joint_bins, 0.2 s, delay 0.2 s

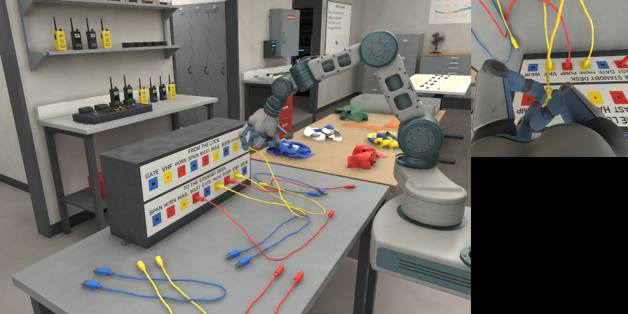R joints 65 -76 21 99 8 30 -37, 650 -95 192, 51 -3 -86, 64 67 36, 22, tips 0 -25 127, -23 0 99, 0 16 155, -18 0 156. Torso joints 585. Base. Camera -8 963 571, 54 -78 -31, -83 -56 -2

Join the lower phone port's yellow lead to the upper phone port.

130 126 135 118 128 131 127 12 128 128 128 128 128 128 128 128 128 128 128 128 129 128 128 128
